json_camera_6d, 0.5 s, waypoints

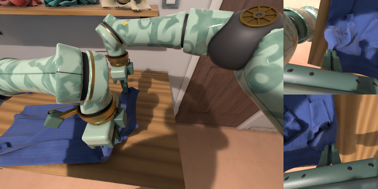R -69 -26 441, 6 71 71, -2 -71 71, 7. L -75 121 297, 7 71 70, -2 -70 71, 4. Base. Head 0 45. Camera 1206, 0 -71 -70
{"right": {"position": [-0.069, -0.026, 0.441], "rotation": [-0.998, 0.058, 0.031, -0.019, -0.707, 0.707], "gripper": 0.007}, "left": {"position": [-0.075, 0.121, 0.297], "rotation": [-0.997, 0.063, 0.035, -0.019, -0.704, 0.710], "gripper": 0.004}, "base": [0.000, 0.000, 0.000], "head": [-0.001, 0.782]}

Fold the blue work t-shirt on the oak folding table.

{"right": {"position": [-0.080, -0.036, 0.429], "rotation": [-0.989, 0.117, 0.091, -0.019, -0.710, 0.704], "gripper": 0.007}, "left": {"position": [-0.086, 0.111, 0.287], "rotation": [-0.989, 0.120, 0.091, -0.020, -0.703, 0.711], "gripper": 0.001}, "base": [0.000, 0.000, 0.000], "head": [-0.002, 0.781]}
